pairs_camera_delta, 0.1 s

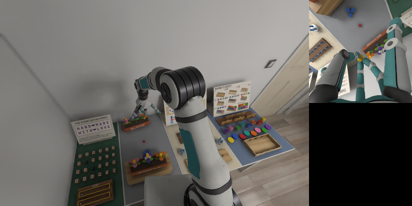R -71 68 901, 0 69 72, -27 -69 67, 13, tips 0 -15 146, 100 -32 140, 8 11 146, -8 12 147, -101 -33 139. Base. Camera 1009, 0 -69 -72

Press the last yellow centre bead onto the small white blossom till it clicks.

position x=-28 y=-4 z=+42 rotation rx=+0.2 ry=-0.5 rz=-0.2 grip=-13 thumb thumb_x=+0 thumb_y=+5 thumb_z=-2 index index_x=+3 index_y=-1 index_z=-2 middle middle_x=-2 middle_y=-5 middle_z=-3 ring ring_x=+2 ring_y=-3 ring_z=-2 little little_x=-2 little_y=-1 little_z=-2 | base forward=+0 left=+0 turn_left=+0.0
